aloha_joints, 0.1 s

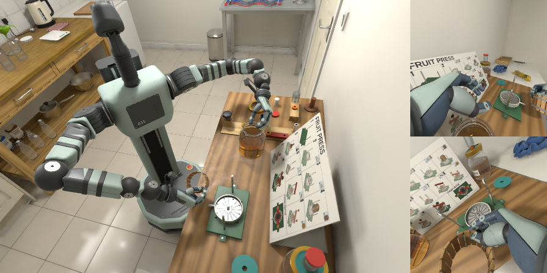R joints 105 35 56 108 7 2 17, 498 34 107, -23 90 -36, 89 4 -46, 0, tips 11 35 104, 23 43 105, 5 47 106, -8 32 49. L joints 140 108 63 116 50 -23 -42, 431 336 224, 16 -81 -57, -99 -10 -14, 23, tips 13 -23 104, 20 -58 105, 5 -59 105, -8 -34 55. Torso joints 665. Base. Camera 920 -127 894, -61 29 -74, 53 84 -10
[2.446, 1.877, 1.102, 2.030, 0.880, -0.400, -0.735, 0.29, 0.013, -0.023, 0.104, 0.020, -0.058, 0.105, 0.005, -0.059, 0.105, -0.008, -0.034, 0.055, 1.834, 0.609, 0.976, 1.878, 0.124, 0.031, 0.298, 0.00, 0.011, 0.035, 0.104, 0.023, 0.043, 0.105, 0.005, 0.047, 0.106, -0.008, 0.032, 0.049, 0.665, 0.000, 0.000, 0.000]

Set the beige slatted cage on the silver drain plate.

[2.453, 1.888, 1.058, 2.060, 0.787, -0.456, -0.840, 0.35, 0.013, -0.019, 0.105, 0.020, -0.059, 0.105, 0.005, -0.060, 0.105, -0.008, -0.034, 0.055, 1.793, 0.599, 1.012, 1.833, 0.110, -0.074, 0.414, 0.00, 0.018, 0.066, 0.085, 0.017, 0.031, 0.099, 0.003, 0.030, 0.095, -0.009, 0.032, 0.049, 0.665, 0.000, 0.000, 0.000]
